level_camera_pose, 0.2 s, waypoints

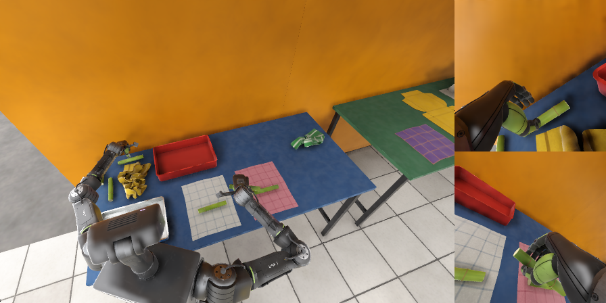R 33 959 613, -2 97 26, -3 -26 97, 20, tips 18 31 124, 21 66 126, 4 65 125, -12 64 122, -28 62 109. L -647 1022 916, -6 99 15, 34 16 -93, 36, tips 15 -21 125, 21 -72 126, 4 -72 126, -13 -73 122, -28 -75 109. Base. Camera 1909, -1 74 67, 100 2 0
R508740403498597526497474597020t500500500i500500500m500500500r500500500l500500500 L338755479494599515534516407036t500500500i500500500m500500500r500500500l500500500 B500500500

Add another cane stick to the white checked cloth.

R508740403498597526497474597005t501531487i499480493m500492497r500495498 L337761479495599512535513407035i500501500r500501500
